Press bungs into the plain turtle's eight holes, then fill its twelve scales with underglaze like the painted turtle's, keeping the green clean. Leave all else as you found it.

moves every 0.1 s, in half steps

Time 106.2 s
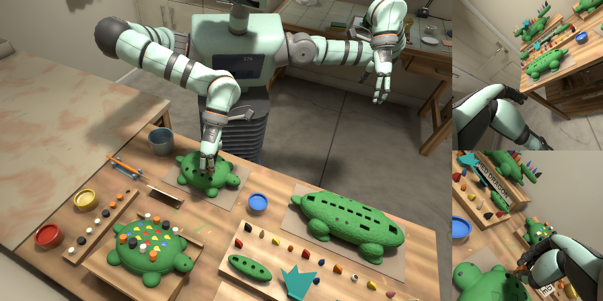C548 R495636354497600493465493407006t513529604i521545605m504550605e436573404 L609611408500600500491500600080t513510603i518411604m503410605e648614471

hold
hold
Ri498494497m500492496
hold
R496498501
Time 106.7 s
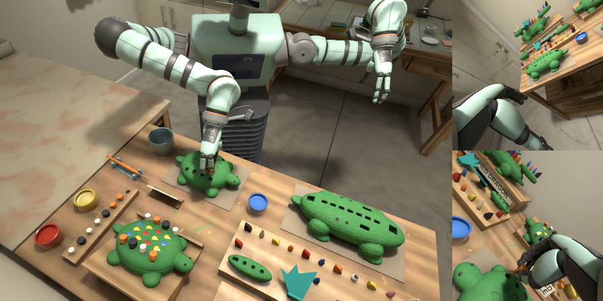C548 R495636354497600493465493406006t513529604i520545605m504549605e436573404 L609611408500600500491500600080t513510603i518411604m503410605e648614471

hold
hold
hold
R498504501502500501500
R499512498505500505500
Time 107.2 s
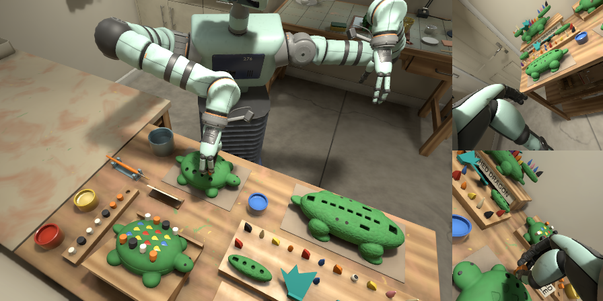C548 R495637354496600495466494406006t513529604i520545605m504549605e436573403 L609611408500600500491500600080t513510603i518411604m503410605e648614471

R499518498
R498518501
R499514502
R499512502
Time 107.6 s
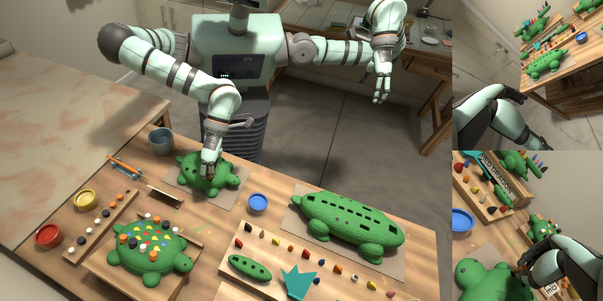C548 R495641353495600496466494406006t513529604i520545605m504549605e438575402 L609611408500600500492500600080t513510603i518411604m503410605e648614471

R497512503
R499510502
R499508502
R499510502
